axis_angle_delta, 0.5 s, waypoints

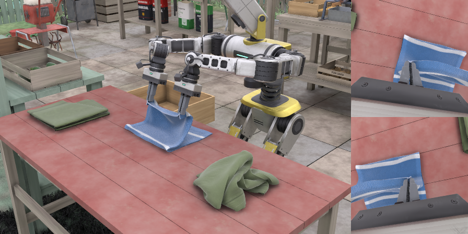R 513 -157 931, 34 2 -94, 6 -100 0, 4. L 503 50 933, 35 2 -94, 5 -100 0, 4. Base. Camera 1484 1305 1609, -55 -73 -40, -79 61 -3

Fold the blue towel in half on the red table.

right position: -3.7 -0.5 -3.3; rotation: 0.06 -1.00 -0.04 5.6; gripper: 0.0
left position: -3.6 -0.5 -3.4; rotation: 0.04 -1.00 0.00 6.0; gripper: 0.4
base: 0.0 0.0 0.0
